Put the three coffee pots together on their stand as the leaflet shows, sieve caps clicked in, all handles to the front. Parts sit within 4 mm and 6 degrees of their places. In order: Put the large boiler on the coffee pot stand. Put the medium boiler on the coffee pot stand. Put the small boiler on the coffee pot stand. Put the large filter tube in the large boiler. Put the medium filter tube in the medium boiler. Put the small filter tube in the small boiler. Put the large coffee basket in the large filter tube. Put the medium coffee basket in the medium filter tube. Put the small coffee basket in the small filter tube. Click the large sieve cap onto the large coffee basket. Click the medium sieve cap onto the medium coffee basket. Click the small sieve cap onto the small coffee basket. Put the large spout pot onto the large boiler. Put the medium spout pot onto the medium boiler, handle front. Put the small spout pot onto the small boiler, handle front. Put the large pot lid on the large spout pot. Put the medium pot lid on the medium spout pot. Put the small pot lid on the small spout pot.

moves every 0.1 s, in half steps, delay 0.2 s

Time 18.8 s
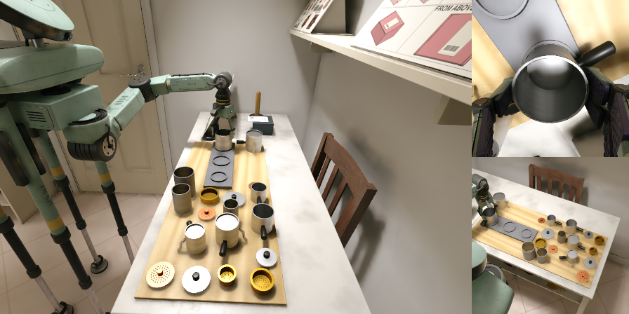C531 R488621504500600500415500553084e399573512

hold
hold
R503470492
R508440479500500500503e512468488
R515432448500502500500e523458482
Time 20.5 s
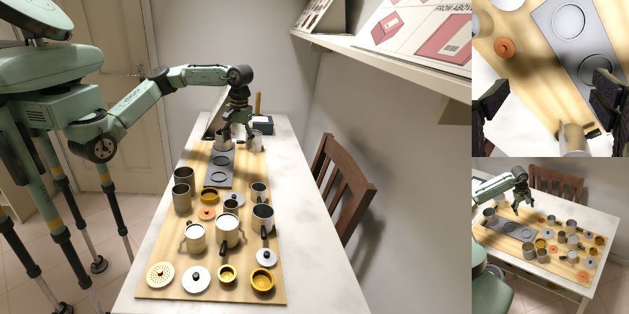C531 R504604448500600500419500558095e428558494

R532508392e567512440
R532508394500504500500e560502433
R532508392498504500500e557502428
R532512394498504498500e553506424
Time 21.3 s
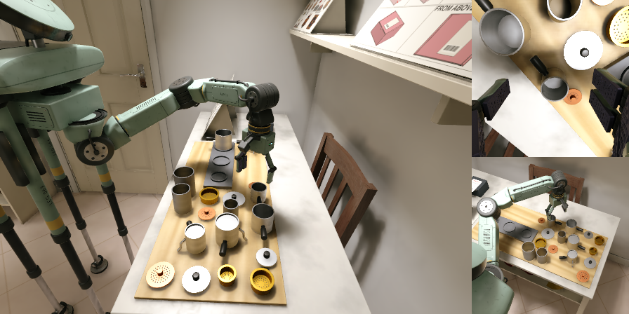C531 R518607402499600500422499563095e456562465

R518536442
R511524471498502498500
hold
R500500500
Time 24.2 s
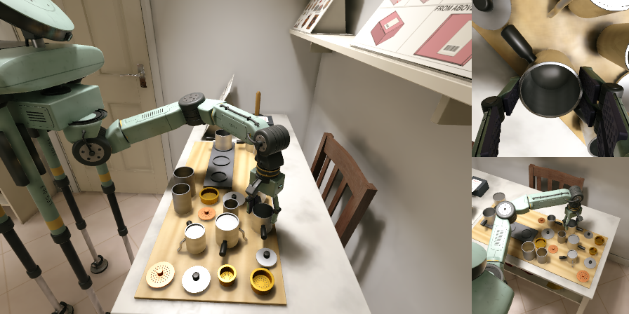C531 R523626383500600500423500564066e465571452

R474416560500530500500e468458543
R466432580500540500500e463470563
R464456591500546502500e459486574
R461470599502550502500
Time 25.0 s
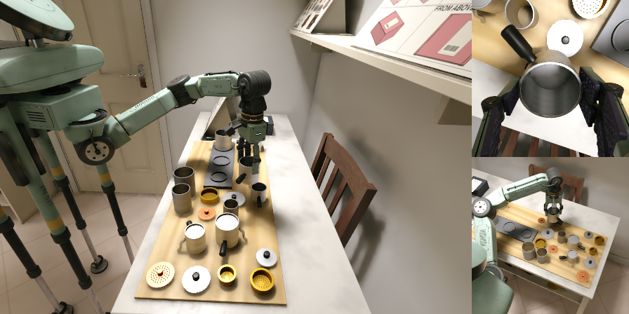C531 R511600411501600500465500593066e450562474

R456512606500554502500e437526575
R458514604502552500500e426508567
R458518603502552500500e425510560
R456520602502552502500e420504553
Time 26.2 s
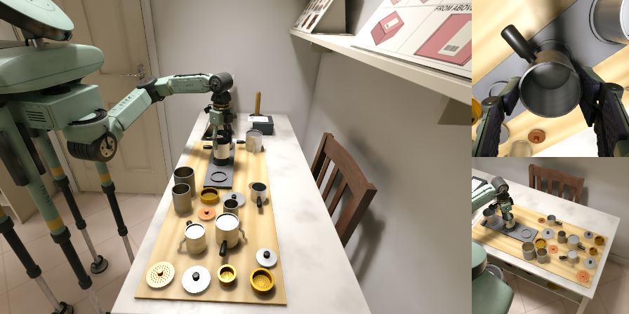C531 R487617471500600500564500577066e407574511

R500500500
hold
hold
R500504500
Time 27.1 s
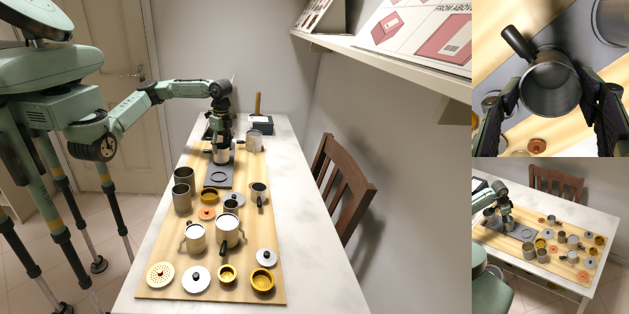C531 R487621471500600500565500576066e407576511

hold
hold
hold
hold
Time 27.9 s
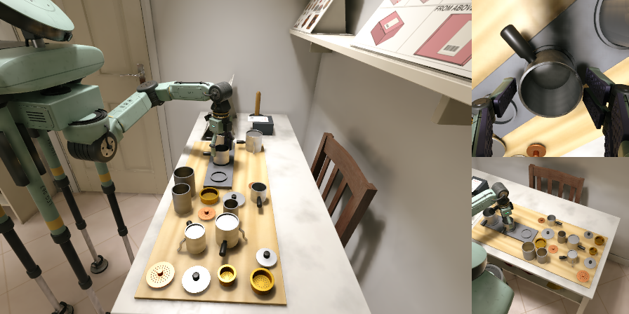C531 R487623471500600500565500576080e408576511

R546452429500510500500e569468463
R557472414500512500500e583478455
R560484411500512500500e586484449
R560492407500512500500e587490444
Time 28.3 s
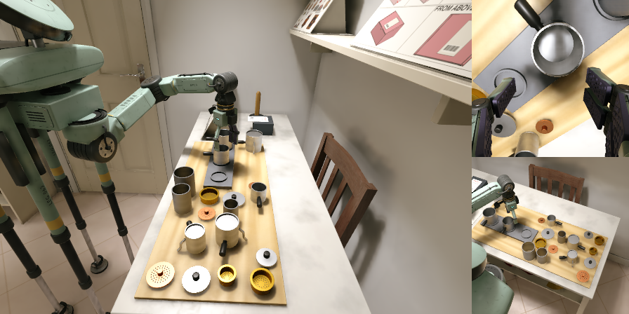C531 R494611459500600500569500572083e421569503

R560496407500514500500e581490439
R562500407500514498500
R560504409500512498500
R560514409500514498500
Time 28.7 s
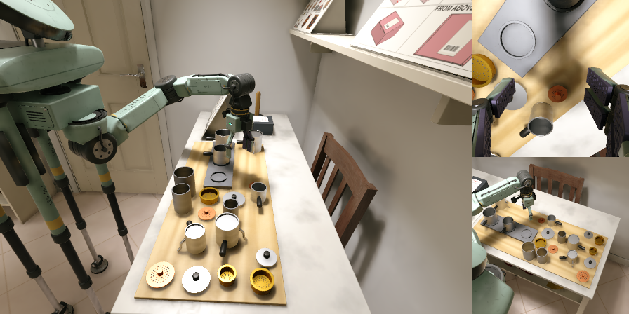C531 R507609439499600500576501565083e439567490

R558522410500514498500e565510428
R546532431498510498500e548514445
R533538451498506498500e533518463
R518530479
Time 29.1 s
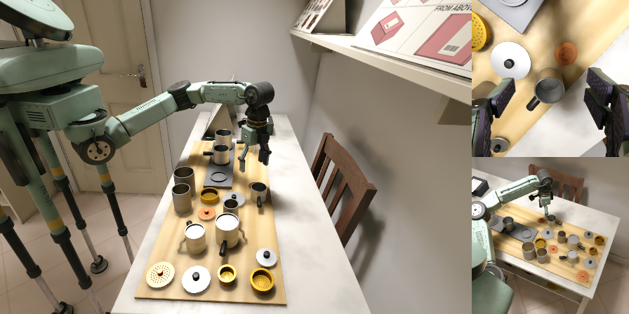C531 R518612422499600501582500558083e450569478

hold
hold
hold
R500530500500500500485
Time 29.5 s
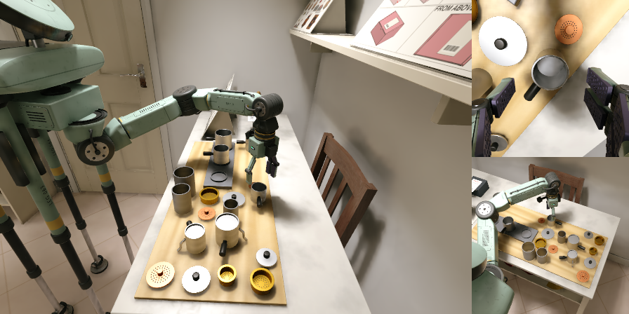C531 R523617416500600500583500556083e455571473

R500558500
R500562500
R500548500500500500482e501516506
R500528500
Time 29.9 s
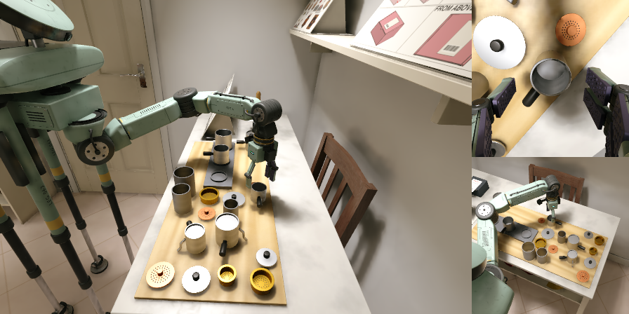C531 R523623415500600500583500556080e455575474

R500512500
R500506500
hold
R500500500
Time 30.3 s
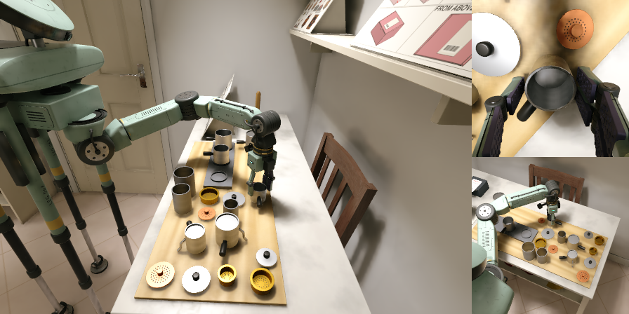C531 R523630415500600500583500556062e456577475

R500498500500500500483
hold
R500500500
hold
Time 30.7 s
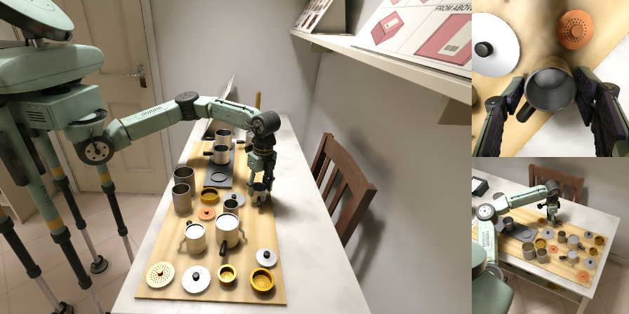C531 R523630415500600500583500556058e456577475

hold
hold
hold
hold
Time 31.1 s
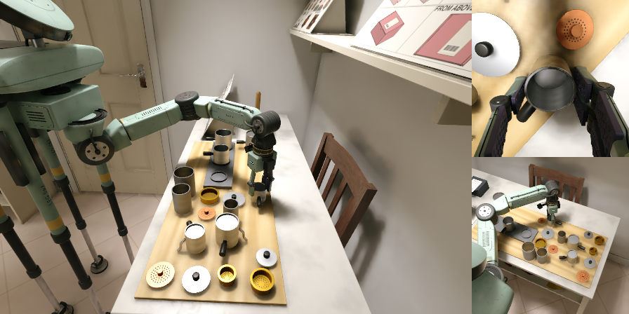C531 R523630415500600500583500556054e456577475

R493474503500508500500
R486450510500518500500
R470442521500536500500
R454452531500554500500e467482537
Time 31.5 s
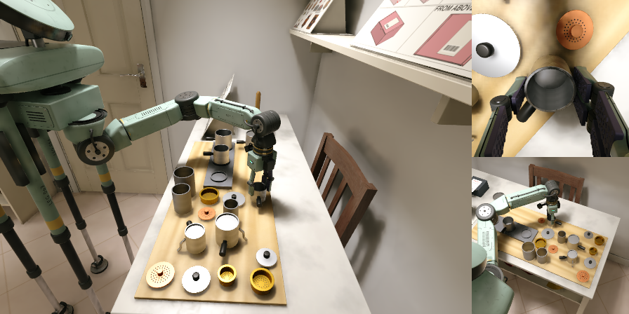C531 R522629416500600500584500554054e455577475

R447466538500564500500e460488546
R445476537500566502500e460496546
R447486538500566502500
R447490538500566502500
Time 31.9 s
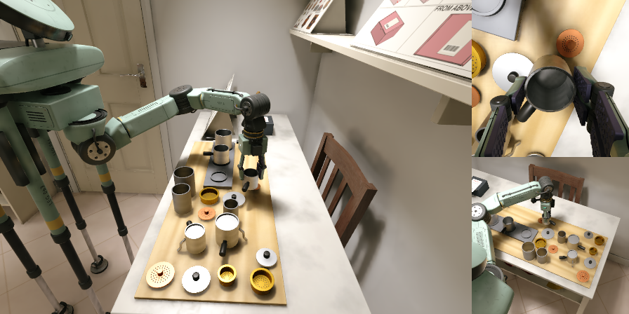C531 R514618422501600500598499520054e448573483

R445492539500566502500e452494543
R445494537500566502500e449482538
R445496537502566500500e451496538
R445500537500566500500e453512539
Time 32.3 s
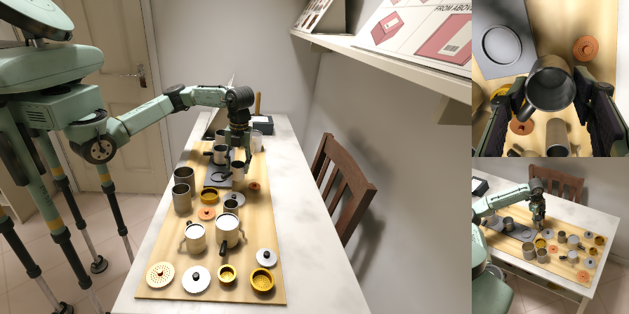C531 R502616430500600500596500472054e439574492

R447508536500564502500e445496535
R452516534500562502500e448498532
R466526523500542502500e468514523
R484532510500518502500e487524514
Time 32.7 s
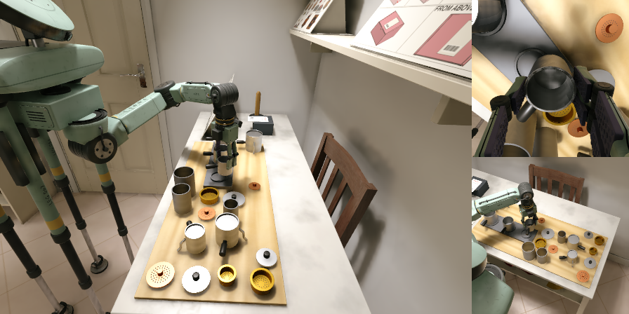C531 R490616438501600500571499430054e428573501

R495524503502506500500e497510504
hold
R500500500500500500500
hold
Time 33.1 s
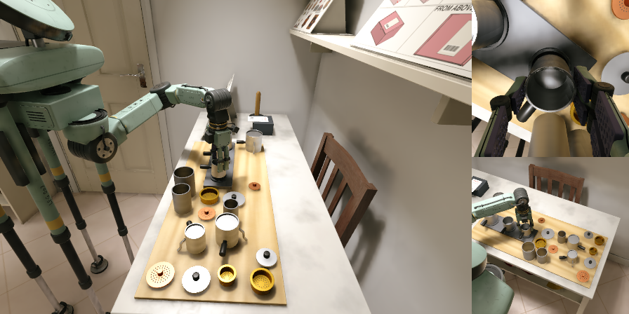C531 R486621441500600500555500417054e423576504

hold
R500504500
R500510500
R500514500
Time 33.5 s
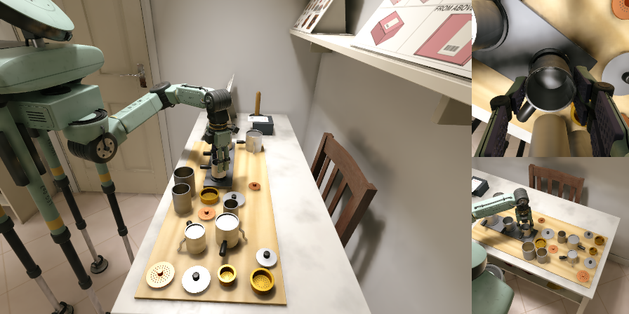C531 R486622441500600500555500417054e423576504

R500514500
R500514500
R500512500500500500514
hold
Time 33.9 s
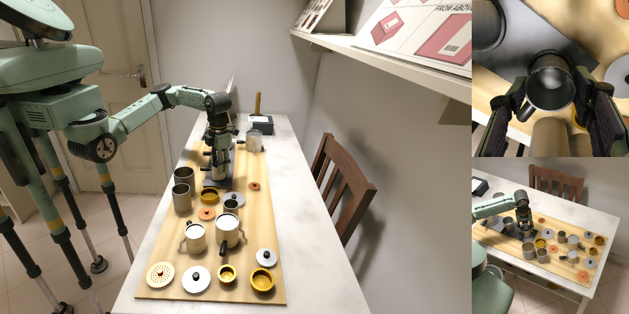C531 R486625441500600500555500417054e423578505

R500502500
hold
hold
hold
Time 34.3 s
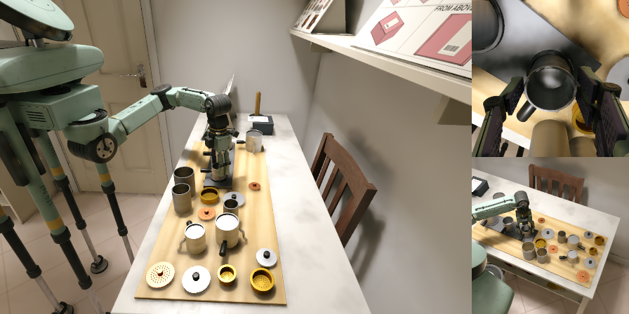C531 R486626441500600500555500417068e423579505

R494470497500498500500
R485440491500494500531e495464493
R465430478500484500500e487452494
R444436462500474500500e483450493
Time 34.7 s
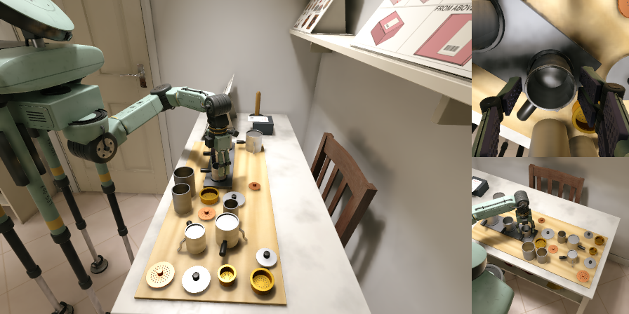C531 R485624441500600500556500417068e423578505

R431446454500466500500e479450492
R423458451500464500500e477452492
R421470448500464502500e477454492
R425482451500466502500e479458490
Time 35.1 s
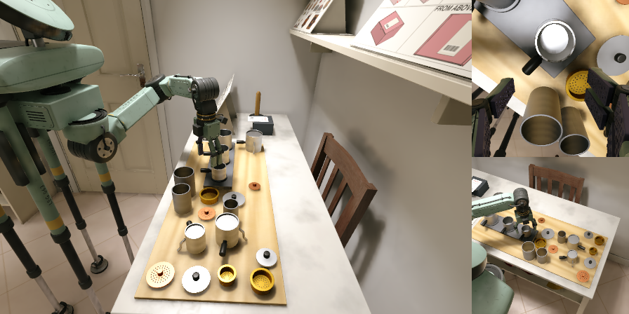C531 R475610434501600500569500428089e420567503

R438500459498470502500e491482494
R452516470498476502500e510514502
R474516484e516522503
R491508492500496502500e510512502
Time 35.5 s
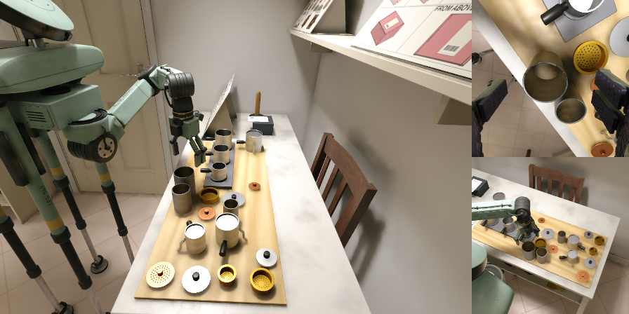C531 R458606423501600500586499449099e416560502

hold
hold
R502524502500500500485
R504548503
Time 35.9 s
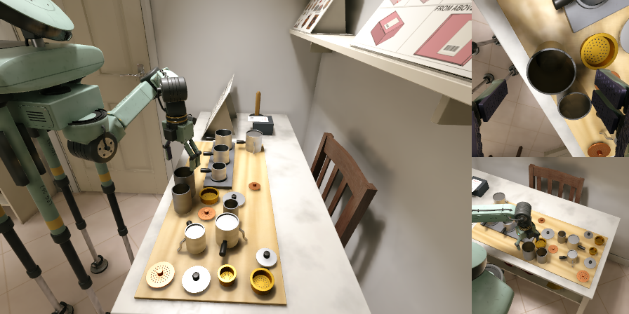C531 R456608422500600500588500452099e417562502

R504550501
R502540500498502500486e501516504
R500524500
R498512500500500500500
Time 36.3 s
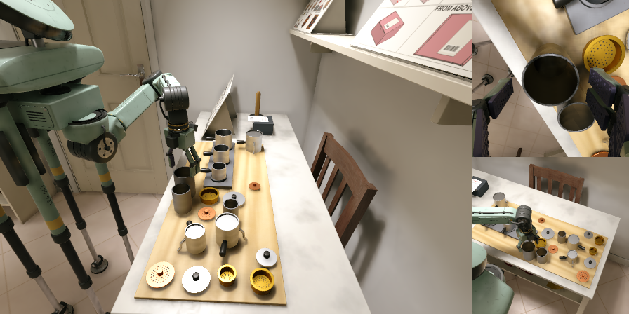C531 R456616422500600500588500452084e419565503

R500504500
hold
hold
R500500500500500500483
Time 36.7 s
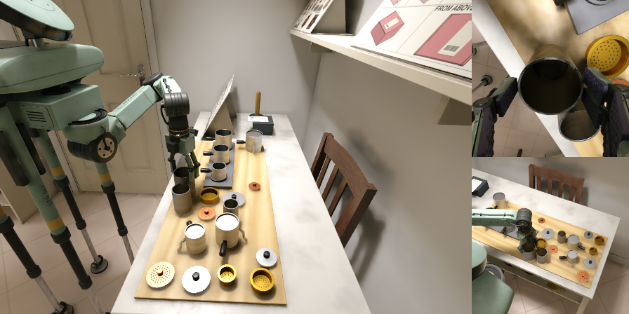C531 R456619422500600500588500452078e419566504

hold
hold
hold
hold
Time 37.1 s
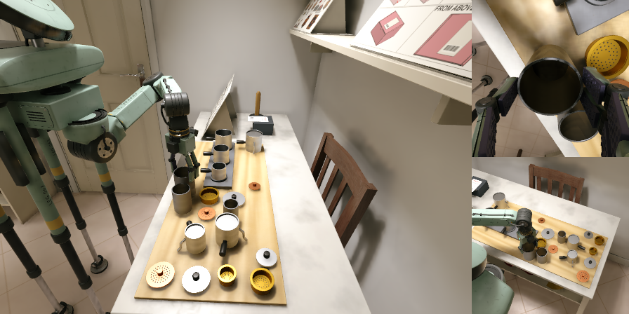C531 R456619422500600500588500452071e419566504

hold
hold
hold
R501470504
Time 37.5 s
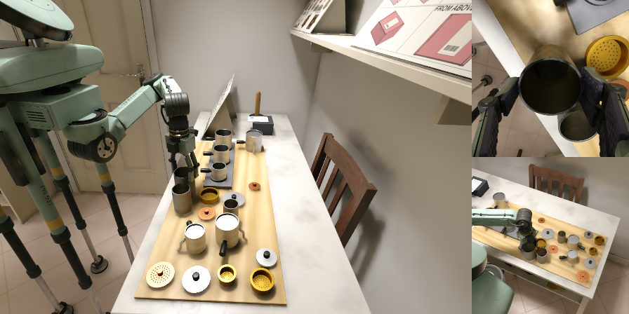C531 R456619422500600500588500452071e419566504

R502440511
R509420528e478478500
R518418548e469480505
R527426567e468494511
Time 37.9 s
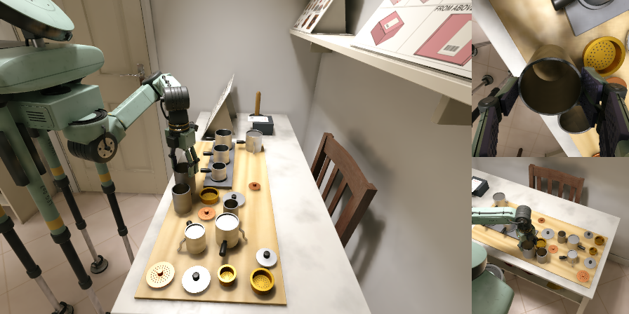C531 R457613423500600500588500452070e417565504

R533438583e467504515
R535452593e465506514
R536462597e454486508
R538472600e458486507
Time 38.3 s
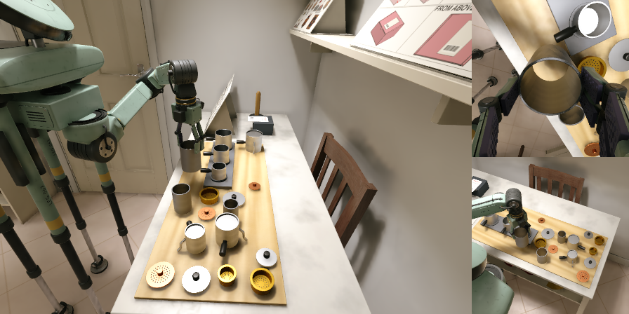C531 R462597436500600499588500452070e410563506

R540478602e474500508
R541484604e475494504
R540486602e476482498
R540486602e488490498
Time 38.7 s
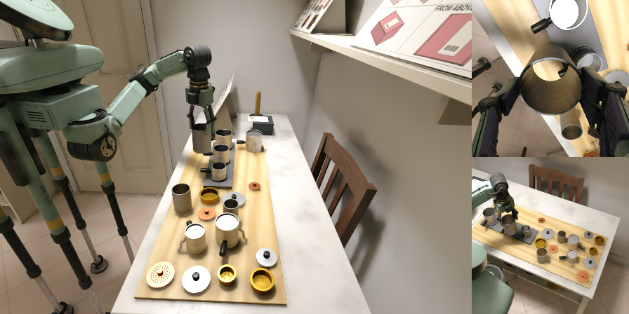C531 R470590458500600499588500452070e403563508

R541490606e502502500
R541494606e510508502
R539498604e516508501
R538508598e518510499
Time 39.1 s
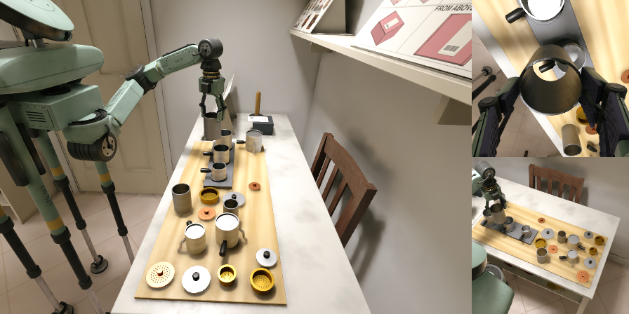C531 R479587480500600499588500452070e400561508

R534522585e518514501
R523532555e510516504
R510536524e495506503
R503524509e491500503
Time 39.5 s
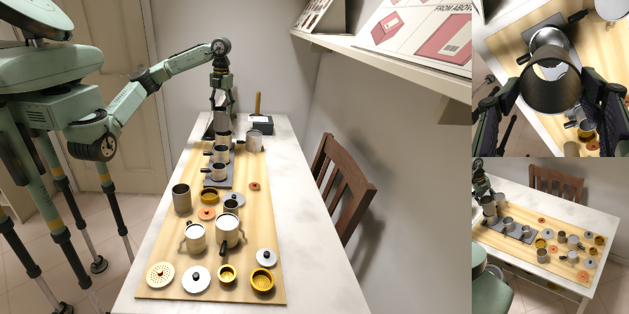C531 R487589501499600499588500452070e404564508

Re496498501
hold
hold
R502504498
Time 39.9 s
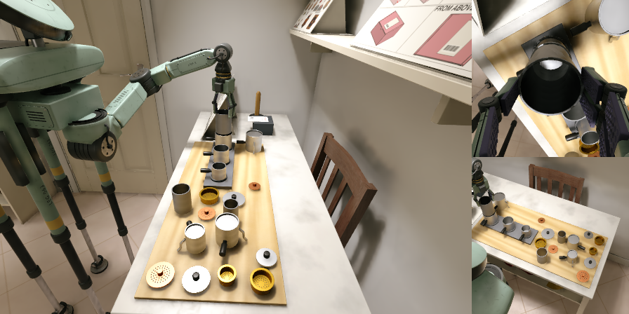C531 R488593504500600500588500452070e403564509

R502506498
R500508500
R500508500
R500506500
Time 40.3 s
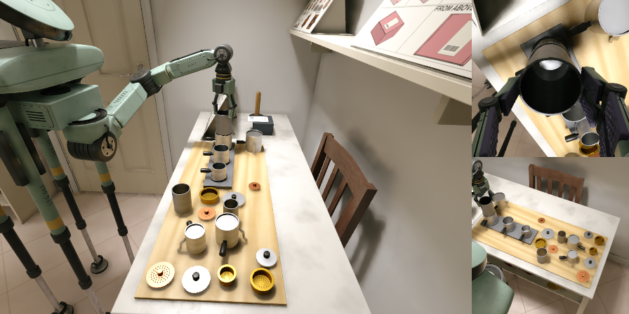C531 R488595504500600500588500452070e404565509

hold
hold
hold
R500528500
R498558500e490526512
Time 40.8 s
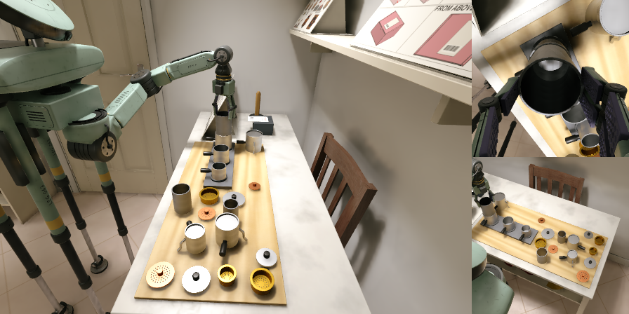C531 R488595504500600500588500452070e403566509

R500578500e486534514
R500580500e487538514
R498558500
R500524500500500500514
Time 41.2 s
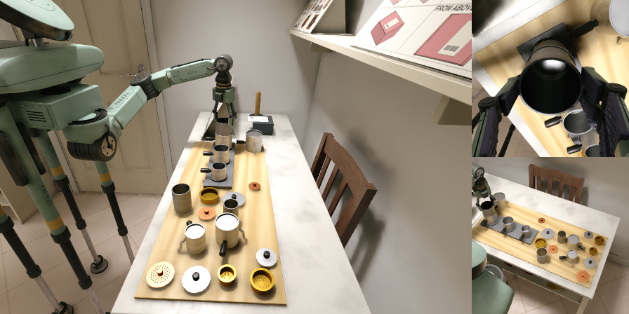C531 R488606504500600500588500452070e402570511

R500508500
hold
R500500500
hold
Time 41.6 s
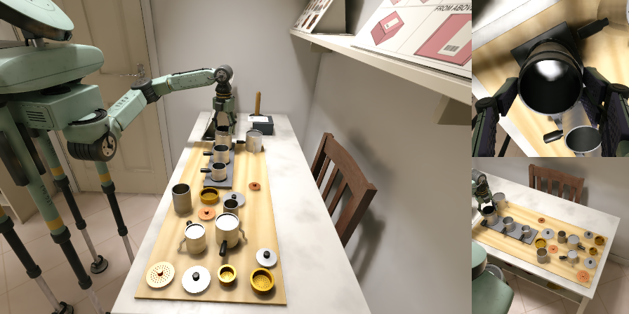C531 R488614504500600500588500452081e401575513

hold
R496472487
R491446468
R480444436500500500503e495466491
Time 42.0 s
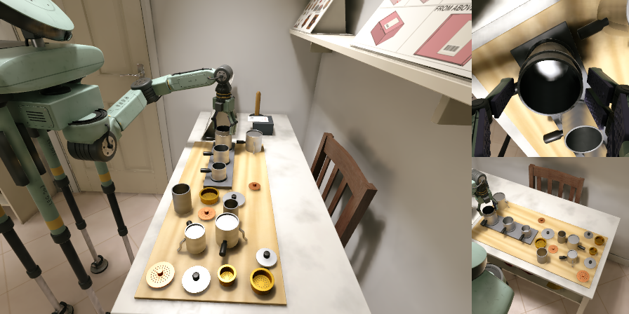C531 R488612503500600500588500452085e401574512

R474460413e489468492
R471474398e493474493
R467484393e499480494
R467490393e503482492
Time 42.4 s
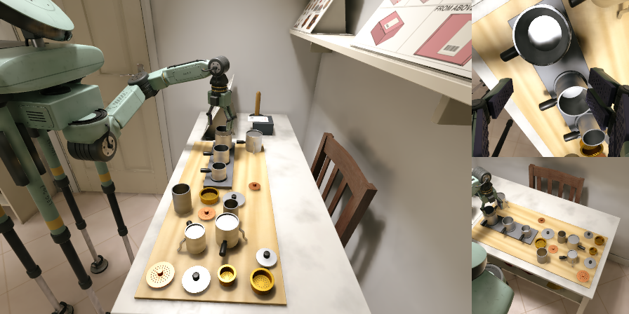C531 R483603489500600500588500452087e400569511

R468494391e510482491
R468498389e516482489
R468500391e521478485
R468502391e525476482
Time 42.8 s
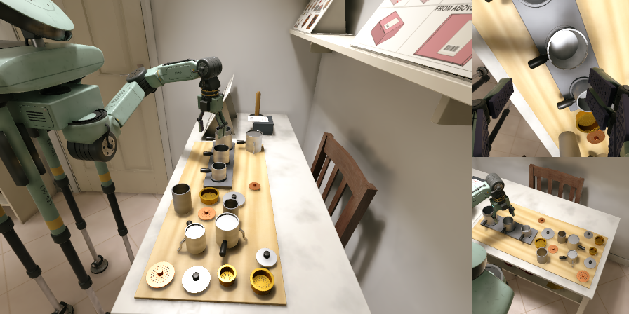C531 R476601466500600501588500452087e400564509

R468502391e543494485
R470506391e557508485
R468508389e559494475
R468508391
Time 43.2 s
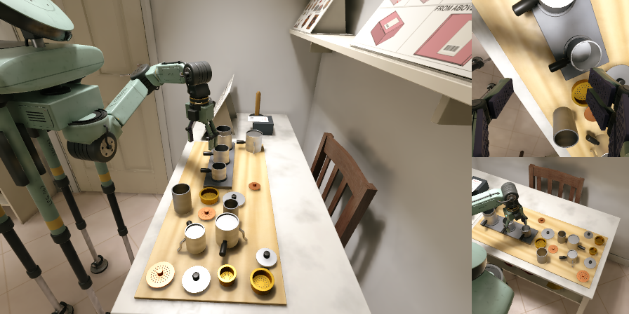C531 R469601442500600501588500452087e406560506

R468510391e573498464
R469516393e580506459
R471522398e587516454
R475530417e570514459
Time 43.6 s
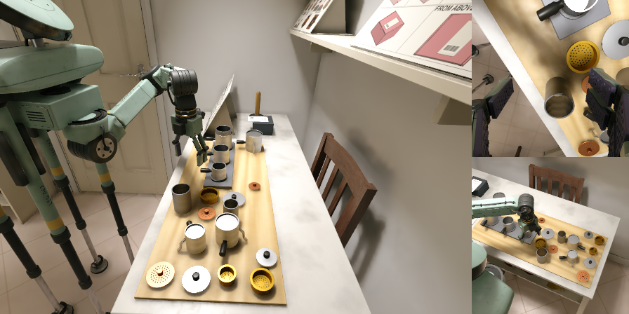C531 R462603419500600501588500452087e420558499

R482536436
R491524468
hold
hold
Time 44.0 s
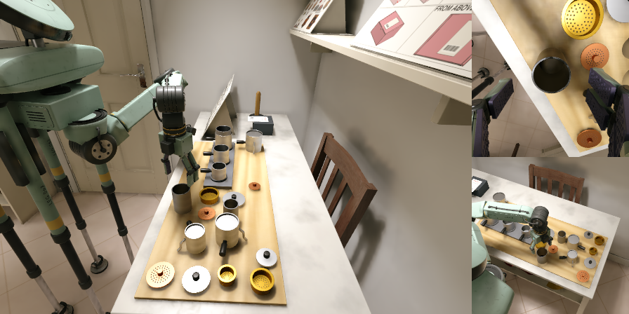C531 R457610402500600501588501452087e435560490

hold
R502526500500500500485
R500550500
R500554500e505518505
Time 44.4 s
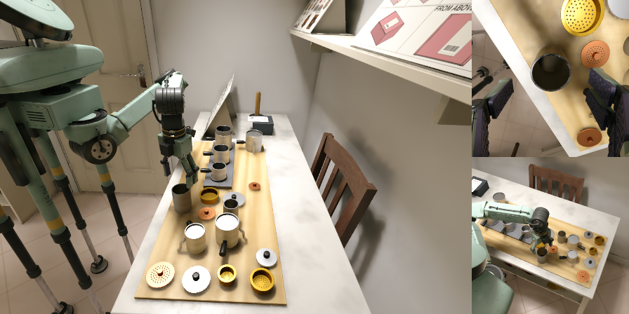C531 R457611402500600500588500452087e436560489

R500542500500500500482e503512505
R500524500e501508504
R500512500
hold
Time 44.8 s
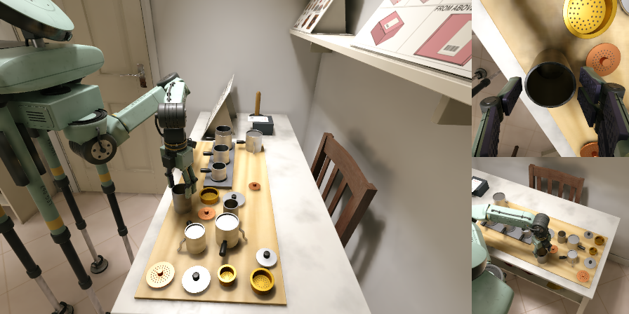C531 R457621402500600500588501452066e437564490

hold
R500500500498500500483
hold
hold
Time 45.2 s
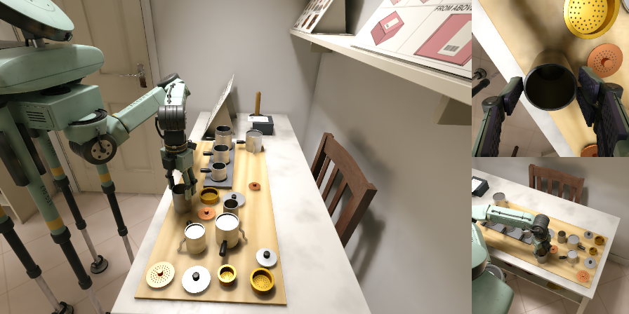C531 R457622402500600500588500452065e437564490

hold
hold
hold
hold
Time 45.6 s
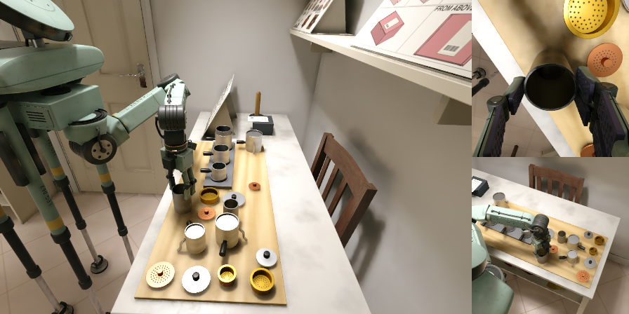C531 R457622402500600499588500452059e437565491

hold
R501472504
R506444513
R514432535e471484515
